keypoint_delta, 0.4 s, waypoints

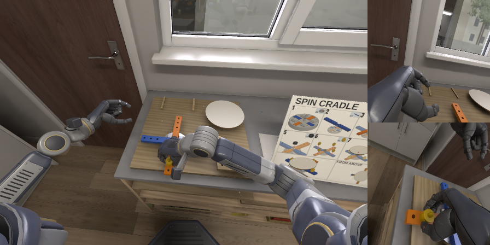R -54 538 254, -2 100 -2, -86 -1 50, 22, tips 15 29 123, 24 66 125, 7 66 124, -10 43 56, -22 42 51. L -215 406 392, 77 53 36, 18 36 -92, 27, tips 15 -18 124, 15 -76 126, 6 -44 74, -10 -40 66, -22 -40 59. Base. Head 0 50. Camera 605, 0 76 65, 100 0 0

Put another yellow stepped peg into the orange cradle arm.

R500500500504500498496500502t500498500i500503500m500502500r500500500l500500500 L501499501499499502501503494t500500500i500499500m500500500r500500500l500500500 B500499500 E501500
